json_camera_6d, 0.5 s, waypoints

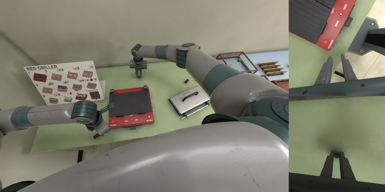R -45 -169 957, -1 49 87, 100 6 -3, 17. L -212 182 624, 0 49 87, 69 63 -35, 27. Base. Camera 780, 0 -48 -87
{"right": {"position": [-0.045, -0.169, 0.957], "rotation": [0.071, -0.870, 0.489, 0.997, 0.065, -0.030], "gripper": 0.017}, "left": {"position": [-0.212, 0.182, 0.624], "rotation": [0.725, -0.601, 0.336, 0.689, 0.635, -0.350], "gripper": 0.027}, "base": [0.000, 0.000, 0.000]}

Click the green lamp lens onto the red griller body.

{"right": {"position": [-0.039, -0.192, 0.859], "rotation": [0.070, -0.869, 0.491, 0.998, 0.064, -0.029], "gripper": 0.000}, "left": {"position": [-0.212, 0.182, 0.624], "rotation": [0.725, -0.601, 0.337, 0.689, 0.635, -0.349], "gripper": 0.027}, "base": [0.000, 0.000, 0.000]}
